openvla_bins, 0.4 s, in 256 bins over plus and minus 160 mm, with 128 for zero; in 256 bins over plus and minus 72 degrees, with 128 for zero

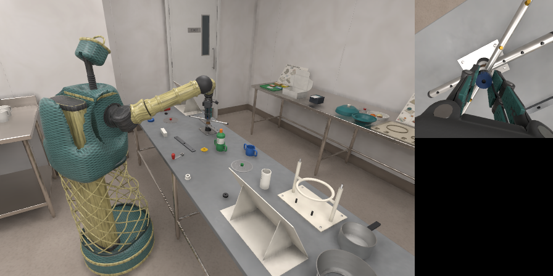R 8 -190 2095, -1 89 46, -26 44 -86, 29. Base. Camera 930, 1 -89 -46

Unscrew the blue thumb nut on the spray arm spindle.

128 128 128 128 56 90 53 128 128 128
